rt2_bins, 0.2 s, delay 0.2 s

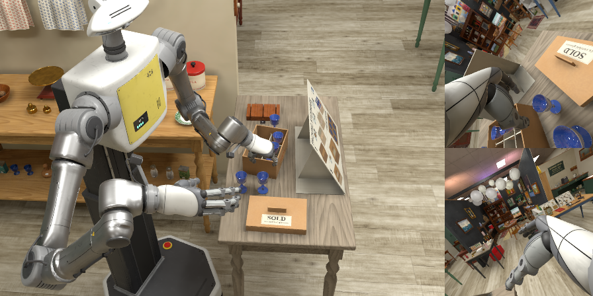R 530 -293 1410, 22 88 -43, 98 -17 14, 104, tips 9 -10 133, 25 112 135, 7 113 135, -11 113 131. L 410 282 942, -8 31 -95, -97 -25 0, 40, tips 12 -12 134, 16 -90 136, 7 -47 80, -11 -44 71. Base. Camera 948 -977 2238, -37 65 -66, 89 45 -6

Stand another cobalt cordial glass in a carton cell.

0 128 128 128 128 128 128 0 128 128 128 128 128 128 128 128 128 128 128 128 128 126 123 129 128 125 156 128 128 128 128 128 128 128 128 128 128 128 128 128 128 128
